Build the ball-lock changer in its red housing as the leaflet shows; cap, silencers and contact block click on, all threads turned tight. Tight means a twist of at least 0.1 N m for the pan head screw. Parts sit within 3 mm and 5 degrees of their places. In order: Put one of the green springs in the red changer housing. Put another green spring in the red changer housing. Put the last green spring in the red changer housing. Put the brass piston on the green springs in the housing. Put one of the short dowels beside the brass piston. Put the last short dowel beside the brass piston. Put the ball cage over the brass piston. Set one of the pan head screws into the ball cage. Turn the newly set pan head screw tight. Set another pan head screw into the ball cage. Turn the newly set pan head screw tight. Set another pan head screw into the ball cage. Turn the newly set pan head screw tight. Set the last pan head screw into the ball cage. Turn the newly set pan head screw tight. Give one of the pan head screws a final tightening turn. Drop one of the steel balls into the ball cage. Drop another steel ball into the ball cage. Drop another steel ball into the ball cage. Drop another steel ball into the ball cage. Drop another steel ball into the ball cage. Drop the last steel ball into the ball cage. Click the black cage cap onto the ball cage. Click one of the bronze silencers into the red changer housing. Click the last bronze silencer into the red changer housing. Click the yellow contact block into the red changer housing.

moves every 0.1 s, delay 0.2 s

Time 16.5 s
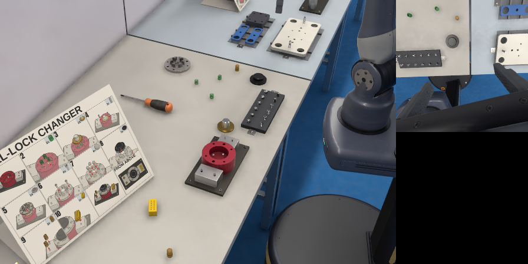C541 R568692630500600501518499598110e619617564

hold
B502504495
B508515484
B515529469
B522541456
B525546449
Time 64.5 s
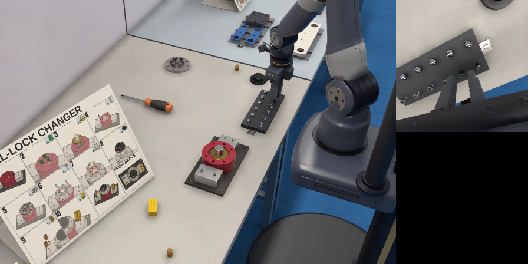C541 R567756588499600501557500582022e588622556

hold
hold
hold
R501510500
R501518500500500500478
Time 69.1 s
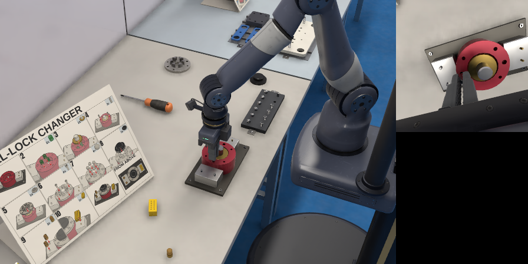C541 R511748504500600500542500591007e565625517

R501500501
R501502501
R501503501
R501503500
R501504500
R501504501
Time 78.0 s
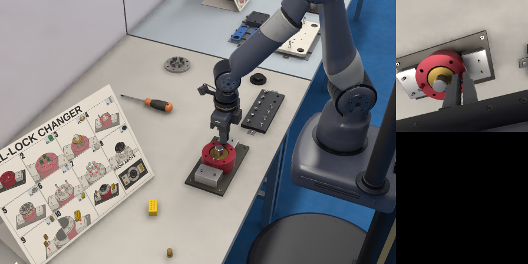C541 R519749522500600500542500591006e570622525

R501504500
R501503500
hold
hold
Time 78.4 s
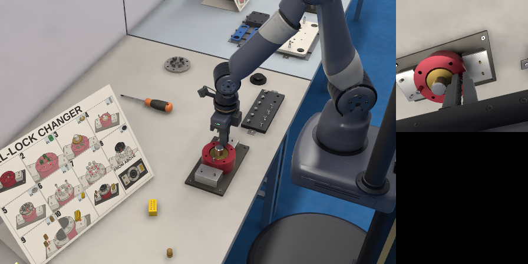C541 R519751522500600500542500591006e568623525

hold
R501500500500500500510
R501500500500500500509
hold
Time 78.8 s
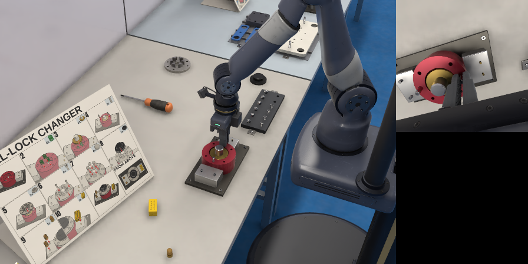C541 R519751522500600500542500591007e568623525

R500499501
R500493501
R501484501
R498478509
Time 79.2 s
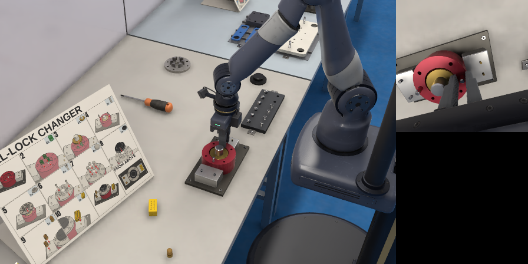C541 R519751522500600500542500591015e568623525

R493478525
R488485539500501501540
R486494548501503502540
R484501552501504502540
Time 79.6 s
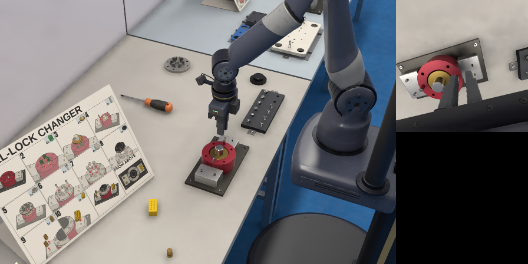C541 R517742529499600500542500591016e574621527

R484504553501504502540
R484504552502504502540
R484504552502503502540
R484505553502503501540
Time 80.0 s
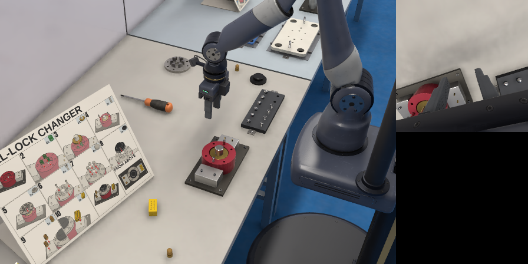C541 R510743552497600501547501588052e570623535

R484505552502503501540
R484505552501503502535
R484504553501503502500
R484504553502503502500
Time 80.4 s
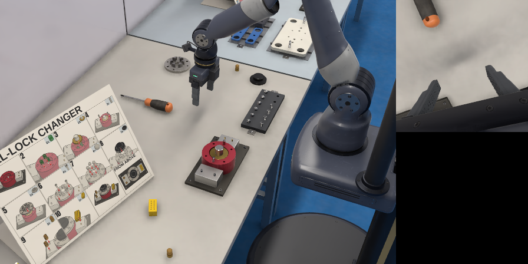C541 R503745574495600503551500586088e563628545

R484504552502503502500
R485505551501504502500
R485505552501504501500
R484504551502503501500
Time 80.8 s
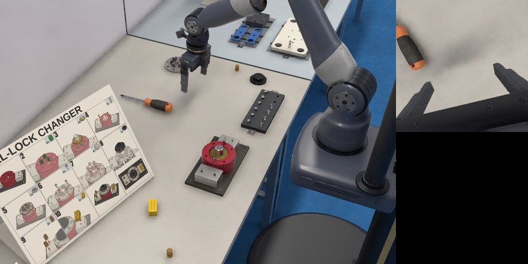C541 R496746597493600505555500583110e558635557

R484504552502503502500
R485504551502503502500
R484504552501503502500
R484505551501503502500
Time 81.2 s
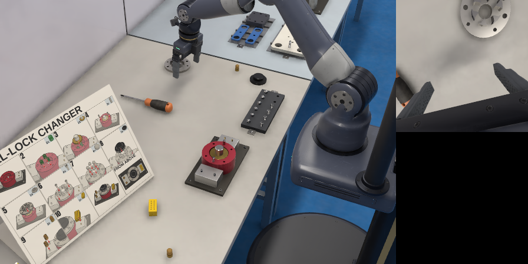C541 R489749620491599507559500580110e552647569

R485508550502504502500
R487511543502503502500
R491513529
R496510515
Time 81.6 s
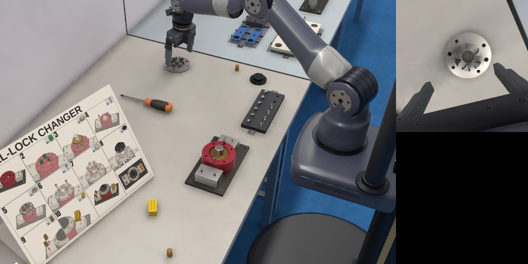C541 R482752642490599509564500577110e548664581

R499505505
hold
hold
hold
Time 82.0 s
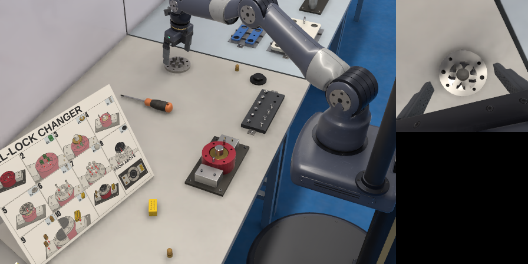C541 R481756648489599509564500577110e546675586

hold
hold
R500498499
hold
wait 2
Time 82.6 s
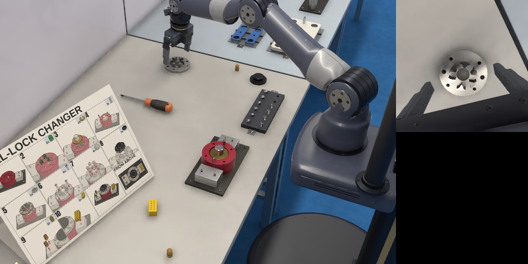C541 R480755648489599509564500577110e546674586

R503508499
R504517498
R503521498
R501518498
R500510499
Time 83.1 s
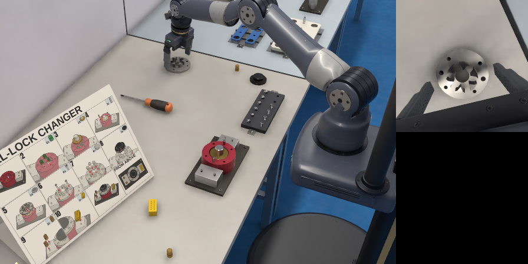C541 R481760647489599509564500577110e545675586

hold
R501499500
R501499500500500500483
hold
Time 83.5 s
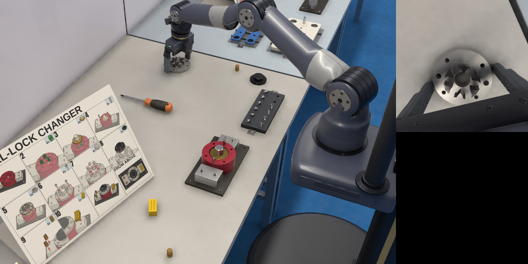C541 R481764647489599509564500577110e545677587

hold
R501499499
hold
R501499499500500500492
hold
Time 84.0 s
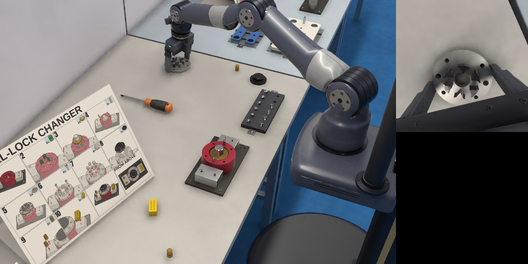C541 R481764647489599509564500577099e545678587

hold
R501483499
R502467497
R504460484
R509466467
R512476455500495500500
R514485450500490500500
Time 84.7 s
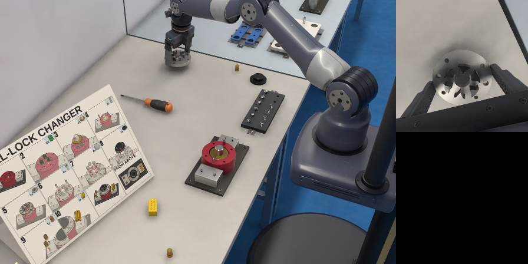C541 R482755645489599509564500577099e547669584

R514491447500489500500
R514492446500490500500
R515492446500492500500
R515493445499492500500
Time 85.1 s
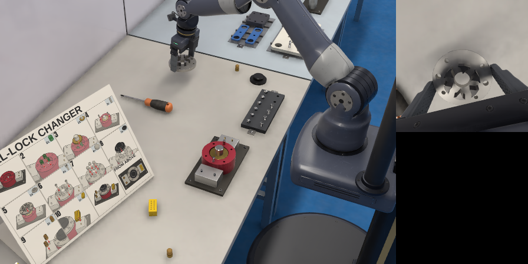C541 R487748624488599508554500584099e552649572

R515493445499492500500
R515493446500492500500
R515492446500492500500
R515492445499492500500
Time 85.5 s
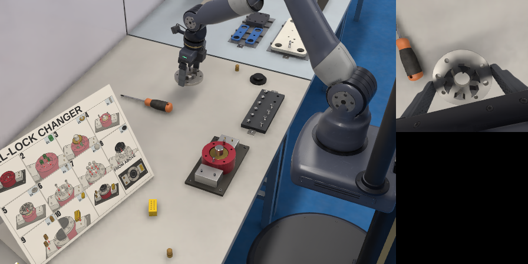C541 R493746600487599507543500590099e557637559

R515493445499492500500
R515493446500492500500
R515493446500492500500
R515493446499492500500
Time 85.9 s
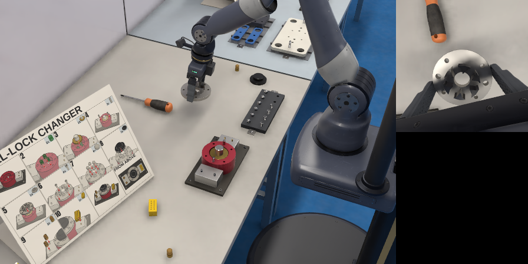C541 R499744576486599505532500595099e563628547

R515493446499492500500
R515493445500492500500
R514493445500492500500
R514493446499492500500
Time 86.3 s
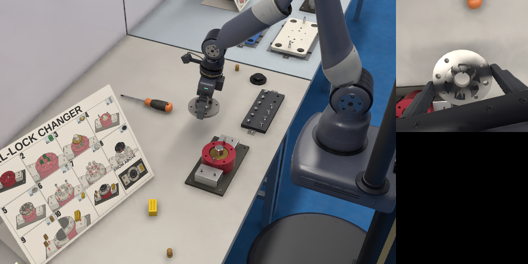C541 R505742552485599503521500598099e570623536

R514494447499490500500
R513496450500489500500
R512503456500492499500
R509509464
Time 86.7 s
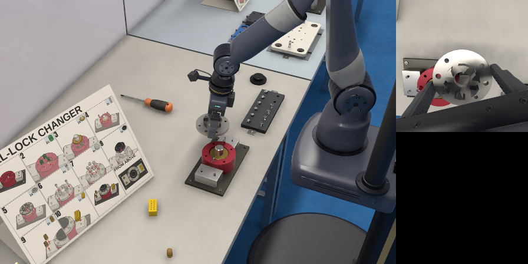C541 R511740528485599501508500600099e577620527

R505509480
R502504494
R500500500
R500499501
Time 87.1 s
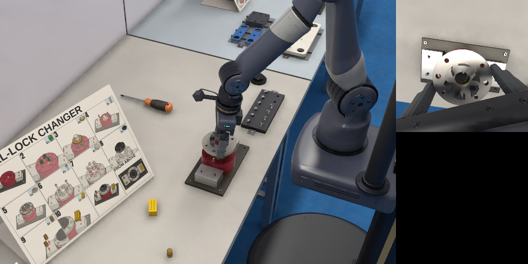C541 R515744513486599501500499600099e576620521

hold
hold
hold
hold
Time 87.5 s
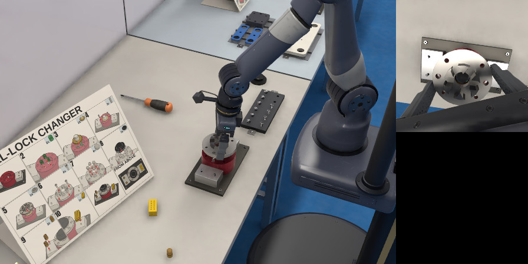C541 R515744513486599500501500600099e575620521

hold
R501498502
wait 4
R501499500
R501501500
R501502501
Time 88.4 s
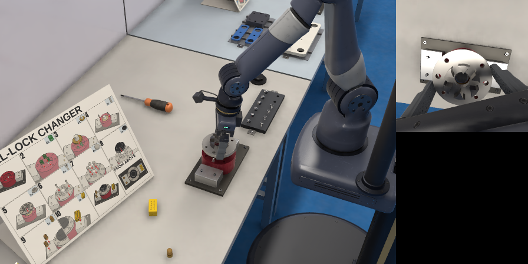C541 R515744513486599500501500600099e575620521

R501503501
R501504501
R501504501
R501503501
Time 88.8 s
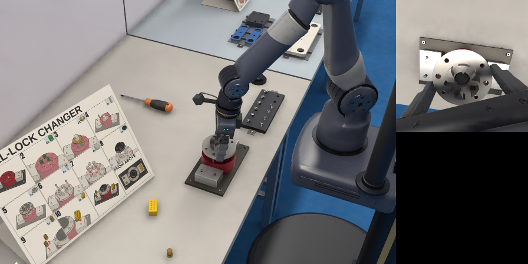C541 R515747513486599500501500600099e574621521

R501503500
R501503500
R501503501
R501503501
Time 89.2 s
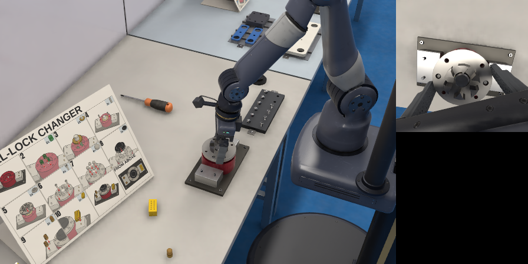C541 R515749513486599500501500600099e572622521

R501502501
hold
R501499501500500501500
hold
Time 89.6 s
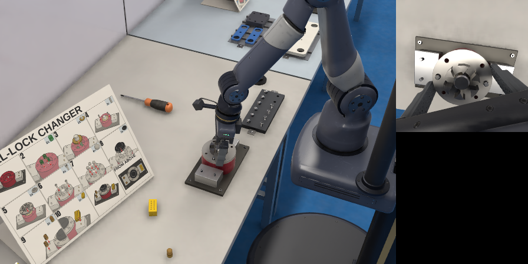C541 R515751513486599500501500600099e570623521

hold
R501498501
hold
hold
